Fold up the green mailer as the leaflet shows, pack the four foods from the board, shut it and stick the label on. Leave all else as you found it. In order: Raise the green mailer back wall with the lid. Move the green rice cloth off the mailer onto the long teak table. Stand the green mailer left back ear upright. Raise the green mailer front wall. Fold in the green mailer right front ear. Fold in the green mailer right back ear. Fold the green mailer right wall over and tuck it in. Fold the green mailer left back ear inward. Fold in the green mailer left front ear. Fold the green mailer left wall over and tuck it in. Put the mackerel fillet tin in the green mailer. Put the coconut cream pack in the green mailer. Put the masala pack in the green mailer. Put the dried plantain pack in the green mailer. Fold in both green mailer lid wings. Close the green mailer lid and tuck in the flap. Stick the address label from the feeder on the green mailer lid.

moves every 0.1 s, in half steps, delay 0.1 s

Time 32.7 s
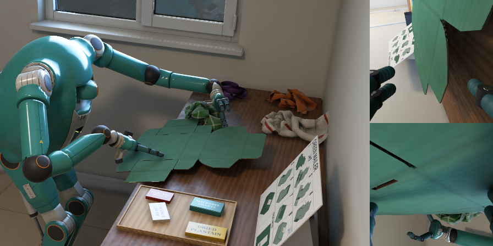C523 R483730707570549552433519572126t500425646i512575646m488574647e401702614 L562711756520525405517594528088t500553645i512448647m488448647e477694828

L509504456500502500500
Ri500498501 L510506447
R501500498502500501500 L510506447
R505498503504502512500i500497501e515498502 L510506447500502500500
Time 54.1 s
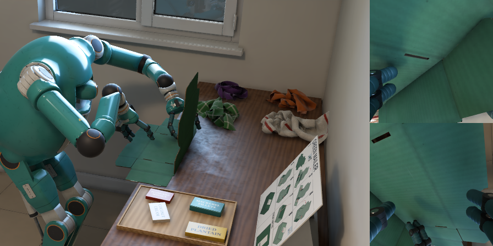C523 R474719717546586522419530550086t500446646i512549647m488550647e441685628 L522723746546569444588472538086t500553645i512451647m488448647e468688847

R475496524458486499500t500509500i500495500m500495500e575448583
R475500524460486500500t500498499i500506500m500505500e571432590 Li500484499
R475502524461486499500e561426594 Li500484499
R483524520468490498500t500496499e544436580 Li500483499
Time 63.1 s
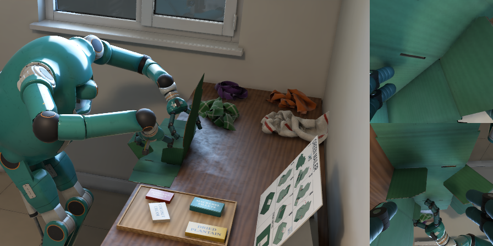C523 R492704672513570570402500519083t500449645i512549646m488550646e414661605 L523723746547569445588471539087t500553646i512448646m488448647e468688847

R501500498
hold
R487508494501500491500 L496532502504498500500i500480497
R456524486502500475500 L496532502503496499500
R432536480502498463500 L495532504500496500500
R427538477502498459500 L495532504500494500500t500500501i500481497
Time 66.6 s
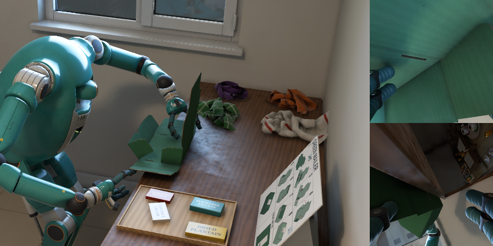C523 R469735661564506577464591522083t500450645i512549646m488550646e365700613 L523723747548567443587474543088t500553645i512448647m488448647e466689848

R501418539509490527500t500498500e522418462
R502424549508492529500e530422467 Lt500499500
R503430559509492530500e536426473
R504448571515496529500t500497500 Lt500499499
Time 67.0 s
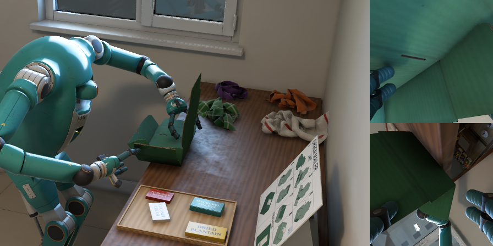C523 R469718671556515581444579524083t500450645i512549646m488550646e369682603 L523723747548566443587474543088t500554646i512448647m488448647e466689848

R508466581518502523500 Li500481497
R513486577523508512500
R522494562523512498500
R539498539516512486500t500501500
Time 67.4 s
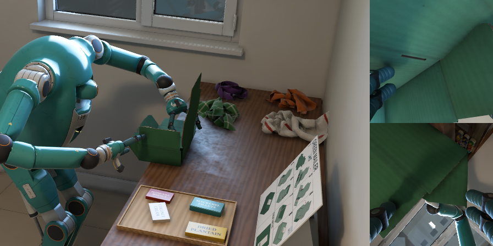C523 R471711687557509582435566537086t500447645i512549646m488550646e376681603 L523723747548567443587474543088t500553645i512448647m488448647e466689848

R555500518507512478500
R546500506501508484500t500501500
R523500501499504494500t500501500i500499501
R507502500i500498501
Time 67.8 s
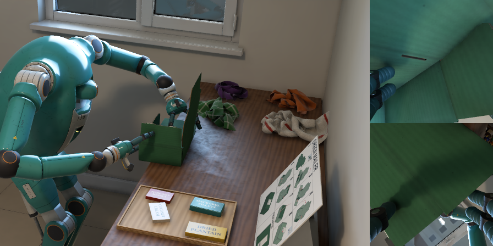C523 R479710691563498578446571545086t500448645i512552646m488550646e379697609 L523723747548567443587474543088t500553645i512448647m488448647e466689848

Rt500501500
Ri500497501
R507500504489496498500i500497501
R507500512475488498500i500496501 Lt500500501
R509498515468482501500t500502501
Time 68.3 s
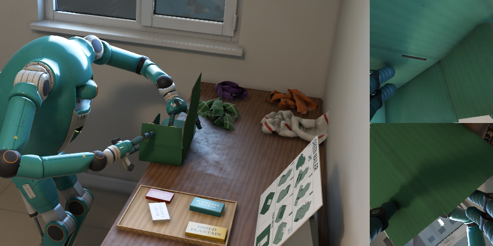C523 R480710692562501579446573542086t500448645i512552646m488550646e381695608 L523723747548566443587474543088t500553645i512448647m488448647e466689848

R512498515468482506500i500496501
R513496513469482508500
R514496511469482511500
R514496511470482517500e569410499
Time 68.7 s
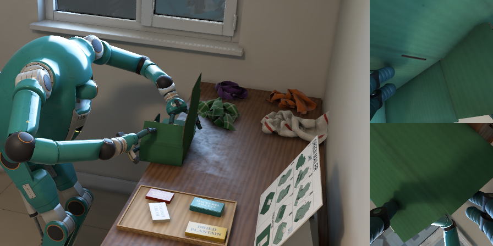C523 R480710695550522584438577517084t500450646i512551647m488550646e395675602 L523723747548566443586474543089t500554646i512448647m488448647e466689848

R515498510471484519500i500495500e562424506 Lt500498500
R513502509472488522500e559434512
R513504509472490525500t500499499i500494500
R512508508471494527500
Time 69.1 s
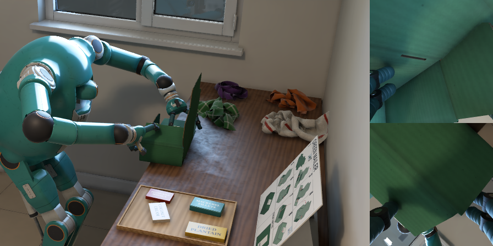C523 R482710698535545582428569494084t500450646i512551647m488550646e409659603 L523723747548566443586474543088t500553646i512448646m488448647e466690848

R513508506471496527500t500498499i500495500 L497530501507500500500
R511512505473496528500t500498500
R511514502472498529500
R506510502469500526500
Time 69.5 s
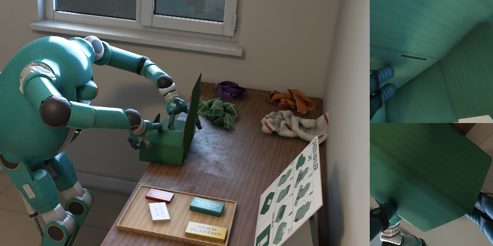C523 R484712700521566572416550478083t500449645i512549647m488550646e421649608 L523723747548567443587474543088t500553646i512448646m488448647e466690848

R501508498469500523500i500498500 Lt500499499
R492504495467498519500
R485498493463498514500i500501500
R484496492465494506500i500503500
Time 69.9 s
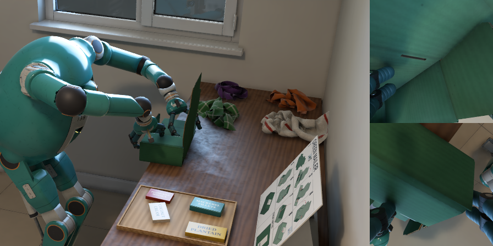C523 R483714699508583555410530468085t500446645i512546647m488550646e431641614 L523723747548567443587474543087t500552645i512448646m488448647e466690848

R489498491469486500500t500503501
R496500491474480496500t500504501i500503500 Lt500500501
R504502490478474490500t500505501 Lt500501501
R506502490480470490500t500506501i500501500e514484516
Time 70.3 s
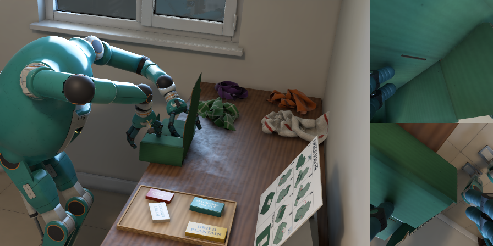C523 R481713697504594535414521454088t500445645i512549647m488550646e435635619 L523723747548567443587474543087t500552645i512448646m488448647e466690848

R506502490481470488500t500506500e513482517
R508504491483470486500t500506500
R508504491485470486500
R511504490490468486500 Lt500499500
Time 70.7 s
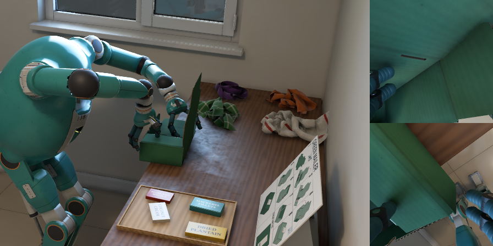C523 R482713694507597523429521433085t500449646i512550647m488550646e438631622 L523723747548567443587474543089t500554646i512448646m488448647e466689848

R513504491494466484500
R515504491495468482500
R515504491495468482500 Lt500499500
R515504491495468485500
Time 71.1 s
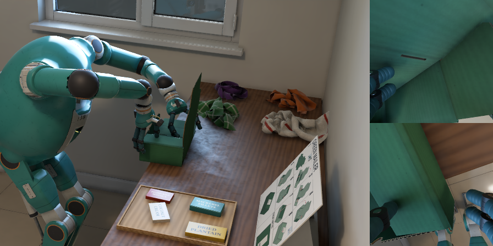C523 R485713693514597520450524417083t500450646i512550647m488550646e437632622 L523723747548567443587474543088t500553646i512448646m488448647e466689848

R517504492495468485500t500502500
R518502495495468482500 Lt500499500
R518502495495468482500t500501500
R512502496496476488500e497500498
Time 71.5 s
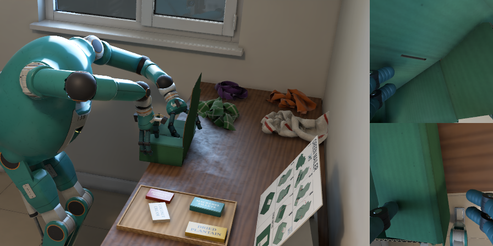C523 R488713691522595521476526406082t500451645i512550647m488550646e436633620 L523723747548567443587474543088t500553645i512448646m488448647e466689848

R507502497e501496503
Rt500500501
hold
Rt500502500i500499500m500498500
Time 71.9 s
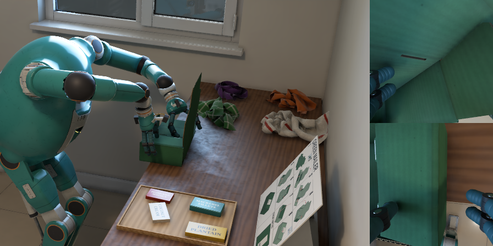C523 R489713691524595522488525404083t500450646i512550647m488550646e435633620 L523723747548567443587474543088t500553645i512448646m488448647e466690848

R511504498503498495500t500510500i500490500m500489501
R519504496508496488500t500511500i500488500m500487501 Li500482497
R524504492510494485500t500510500i500488500m500488500
R526506493511494483500t500507500i500488500m500488500
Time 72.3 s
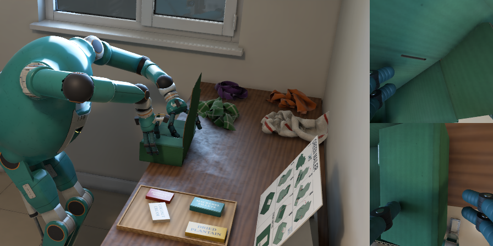C523 R491713690528593525491529405071t500455646i512543647m488543647e434634618 L523723747548567443587474543088t500553645i512448646m488448647e466690848

R527506491511494483500t500506500i500488500m500488500
R526504493509494482500t500511500i500488500m500488500 Li500482498
R526504493509494482500t500512500i500495500m500494500
R526504493511492483500t500512500i500495500m500495500
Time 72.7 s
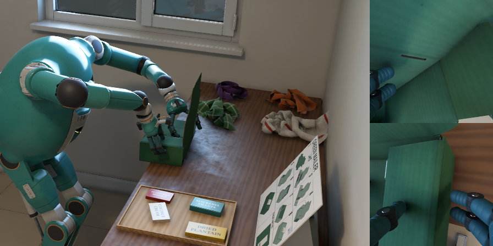C523 R497714689538586534500537407051t500461646i512529647m488529647e430637615 L523723747548567443587474543088t500553645i512448646m488448647e466690848

R527506491511494483500t500504499i500496499m500496499
R527504491510494480500t500512496i500488497m500489497
R526504493510494480500t500521493i500483495m500484495
R524504492511494483500t500523493i500484495m500484495 Lt500500501
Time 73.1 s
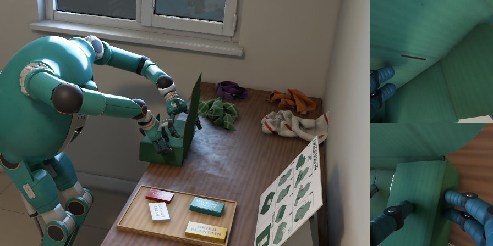C523 R502714688547577543511544411036t500469645i512522646m488522646e427641612 L523723747548567443587474543088t500553645i512448646m488448647e466690848

R522502495511492483500t500513496i500489497m500489497
R518502497509492482500t500503500i500495500m500495500
R514500500510492480500t500496502i500500502m500500502 Lt500499500
R509500501512492481500t500496502i500502502
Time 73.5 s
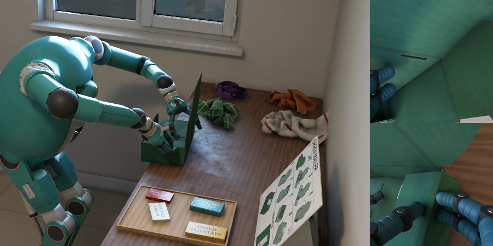C523 R506714686554567551521548415015t500482642i512513644m488514644e424644610 L523723747548567443587474543088t500554646i512448646m488448647e466690848

R505502503512492481500t500495502i500502501m500501501 Lt500499499i500481498
R503502502511492483500t500496501i500502500m500501500
R502500504508494488500t500496501i500502500m500501500
Ri500502500
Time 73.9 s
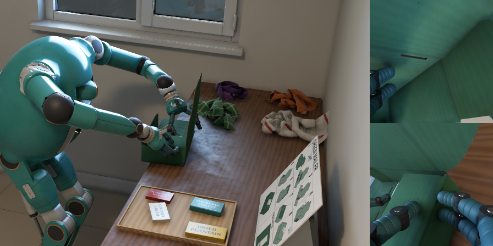C523 R507713686559555559533551420022t500477644i512516646m488516646e421647608 L523723747548567443587474543087t500553645i512449646m488448647e466690848

R502502504t500497501
Rm500500501 Li500480498
Ri500501501
R504508505496504502500 Lt500501500
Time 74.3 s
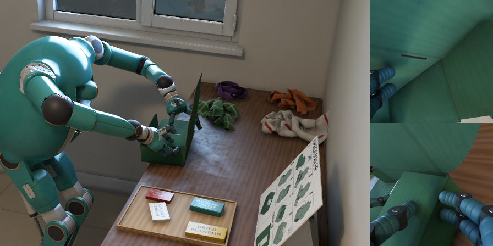C523 R507713686560552560534551421027t500474645i512517646m488518646e421648608 L523723747548567443587474543087t500553645i512449647m488448647e466690848

R508512505488510504500t500499500
R510516504482514505500t500499500
R512518503478516505500
R515524502474520507500 Li500479497
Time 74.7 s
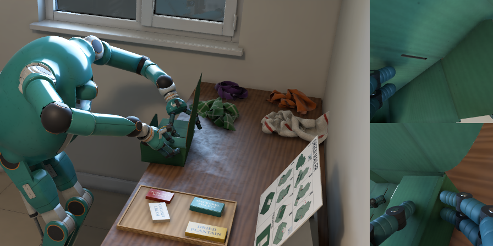C523 R508714687562558552529546416030t500472645i512518647m488518647e421655607 L523723747548567443587474543088t500554645i512449647m488448647e466689848

R514526504470524509500
R510524506470526509500e550514529
R506524506472526511500 Lt500499501
R504526505472526511500
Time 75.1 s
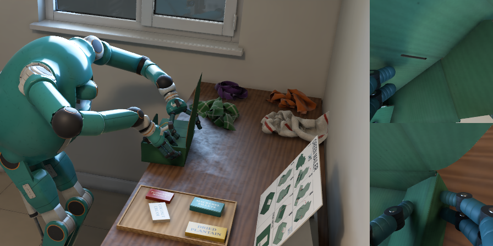C523 R510718687565570529512528405031t500470645i512518647m488518647e429660611 L523723747548567443587474543088t500554645i512449647m488448647e466689848

R504528505471526512500
R504526505469526511500i500501500e564504555 Lt500499500i500479496
R502524504470526509500e564498560
R504524505470524509500e561502565
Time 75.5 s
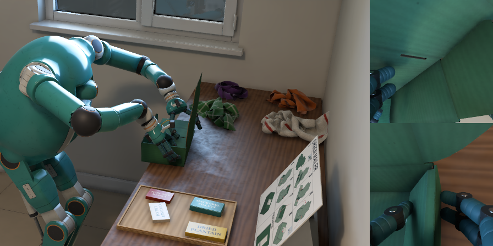C523 R510723688562578502493508401031t500470646i512518647m488518647e441661621 L523723747548567443587474543088t500554646i512448647m488448647e466689848

R503520502479518508500
R503506499489508502500
R501504498
hold
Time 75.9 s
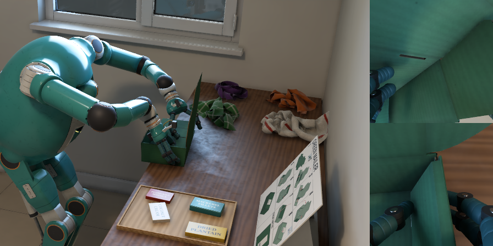C523 R510726688558580482480492402031t500471646i512519647m488518647e450662631 L523723747548567443587474543088t500553646i512447646m488448647e466689848

Rt500505500i500505500m500506500
Rt500501500i500497500m500497500
Ri500495500m500494500 Li500480497
R501502498t500499500i500495500m500494500
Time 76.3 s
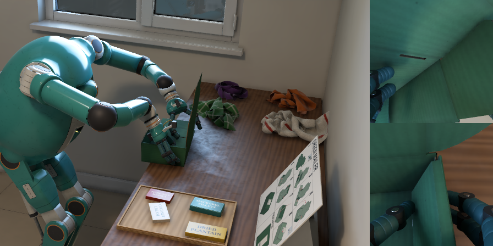C523 R510726688558580481480492402032t500472646i512521647m488520647e450662631 L523723747548567443586474543088t500553646i512448646m488448647e466689848

R502502497i500494500m500494500
R502502497i500494500m500500499 Lt500499499
R500502496503498499500m500500499
R500502496507496500500t500504499i500498499m500496499
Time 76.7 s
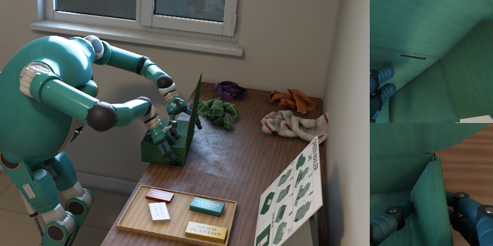C523 R510726688558580481480492402028t500470646i512515647m488515647e450662631 L523723747548567443587474543088t500553646i512448646m488448647e466689848

R500502496507494500500t500515496i500492496m500488496
R500500496507494500500t500524492i500486493m500482493 L496530502
R500500496508494498500t500527490i500484492m500482492 Lt500501501
R499500497508494498500i500484493m500482492
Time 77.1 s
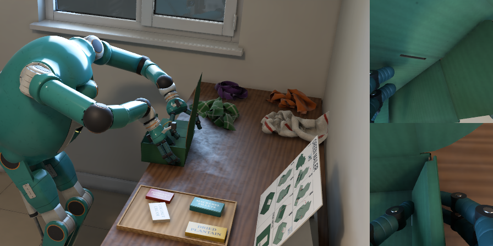C523 R510726687559580488484497401022t500472645i512512646m488511646e447662627 L523723747548567443587474543087t500552645i512448646m488448647e466689848

R499498497508494498500i500484493
R499496497508494498500i500485494m500483493
R500496500510492499500t500518493i500485494m500483493 Li500481497
R499498502510492499500t500513495i500485494m500483493
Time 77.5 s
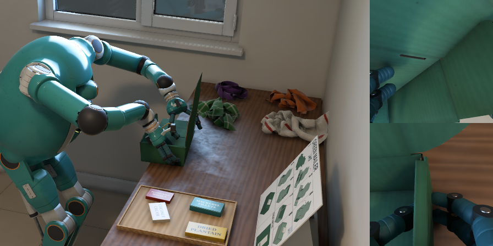C523 R510726686560580495488503401004t500485642i512506644m488506644e443662623 L523723747548567443587474543089t500554646i512447646m488448647e466689848

Lt500499500i500481498
Rt500515493i500485493m500483492
Rt500516493m500483492
Lt500499500
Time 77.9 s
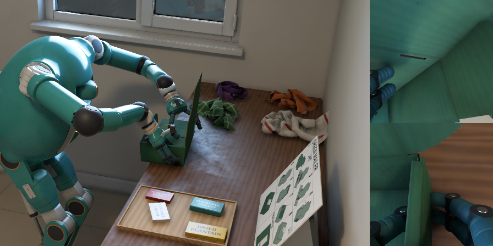C523 R510726685560580500491506401004t500484643i512505645m488505645e441662621 L523723747548567443587474543088t500553646i512448647m488448647e466689848

hold
Lt500499500
Lt500499500
R501498506497502493500
R500500504492506483500
R500502504488508478500 Li500481497
R501502503488510478500
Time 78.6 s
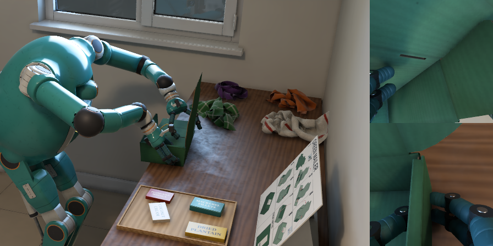C523 R510726685564576496489504401004t500484643i512505645m488504645e442663622 L523723747548567443587474543088t500553645i512448647m488448647e466689848

R499502502488510478500
R500504500488510478500
R502506501490508482500t500518492i500488494 Li500482497
hold
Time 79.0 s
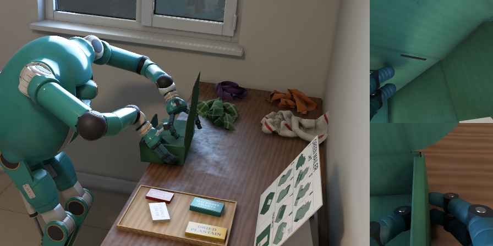C523 R509725685573567486484498401004t500482644i512503644m488503645e443667624 L523723747548567443587474543087t500553645i512448647m488448647e466689848

hold
Ri500488493m500486493 Li500481498
Rt500517493i500489494m500488494
Rt500507498i500495498m500495498
Rt500499500i500501500m500501500
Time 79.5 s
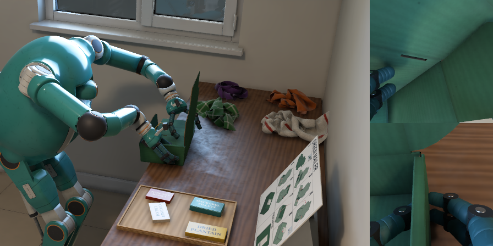C523 R509725685573567487484498401004t500482644i512503644m488503645e443667624 L523723747548567443587474543087t500553645i512448646m488448647e466689848

Rt500498500i500502500m500502500 Li500481498
Rt500497500i500503500m500503500
Rt500497500i500504500m500503500
Ri500503500
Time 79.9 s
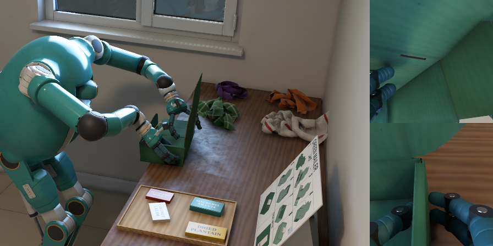C523 R510725685575565485483498402009t500479644i512505645m488505645e444668624 L523723747548567443587474543088t500553645i512448646m488448647e466689848

hold
Ri500508501m500508501
Rt500501500i500510501m500511501 Lt500500501
R500516504t500503501m500510501
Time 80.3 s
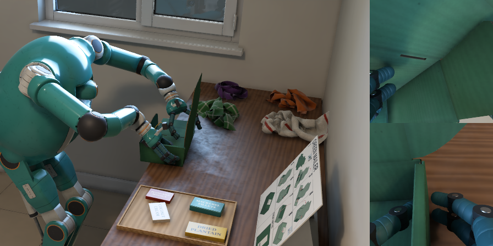C523 R510725685575564485482498402015t500477644i512509645m488508645e444668624 L523723747548567443587474543088t500553645i512448646m488448647e466689848

Ri500506501
hold
Rt500499500i500499501m500498500 Li500490500m500502500
R500516504492504495500i500496500m500496500 Lt500494500i500502501m500504500
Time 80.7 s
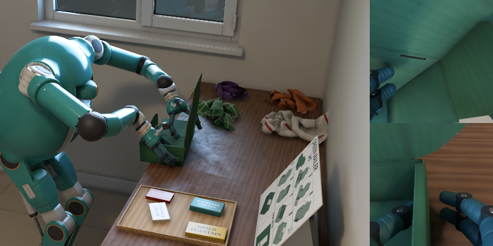C523 R510725685575565485483498402022t500479645i512518646m488518646e444668624 L523723747548567443587474543088t500554646i512447646m488448647e466689848

R500516504489504495500t500499500i500496500 Lt500486499i500510500m500510500
R500516504486504496500i500495500m500496500 L502516504508498498500t500480499i500514500m500514500
R500518504485504498500i500496500m500496500 L508498505511494498500t500487499i500510500m500509500
Ri500496500m500496500 L512490510510500499500i500509500m500505499
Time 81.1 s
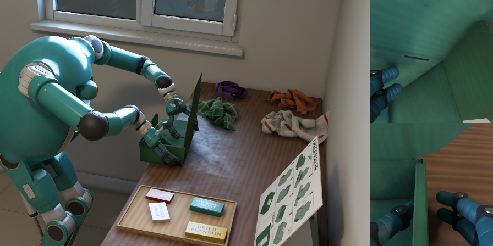C523 R510725685574565483483493402019t500477645i512513646m488513646e445668625 L522724747548568445586474543065t500539645i512456646m488459647e466689848

R500516504492506495500i500495500m500496500 L509482515505512503500t500505500i500500501m500498500
Ri500495500m500496500 L506490528502522508500t500517500i500490500m500489500
Ri500495500m500496500 L506500532498526511500t500519500
Ri500495500m500495500 L504502519497516508500t500511500e496470517
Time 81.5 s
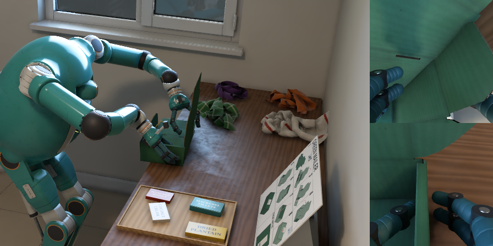C523 R510725685574565481483490402015t500477646i512508647m488509646e446668627 L524721751539572442592477532074t500546646i512456647m488456647e467683850

Ri500499500m500501500 Lt500502500
Rt500507498i500497498m500497498 Lt500498500
Rt500515494i500491495m500491495 L500504500i500499500
R502500501500500500500t500523490i500486492m500485492 L502500501
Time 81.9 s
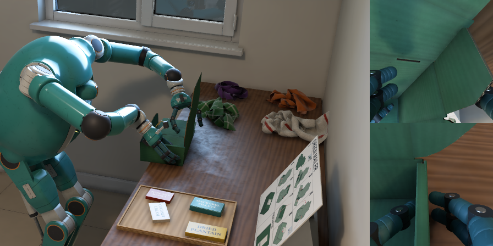C523 R510725685574565481483490402010t500478645i512504646m488506645e446668627 L524721753534572440594479528084t500552645i512451646m488451647e467679852

R501500498i500487493 Lt500499500
Rt500520491i500486493m500489495
hold
hold
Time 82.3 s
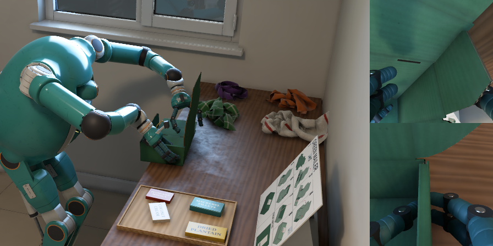C523 R510724685573566481483491402004t500481644i512503645m488502644e446667627 L524721753534572440594479529084t500551645i512451646m488451647e467679852

R498512499496504495500t500521491i500485492m500489494 L499506502499504502500
R497520498494506491500 L496508507498510503500
R496522500494504494500 L499510521499520509500
Ri500486493m500489494 L505510534498530515500
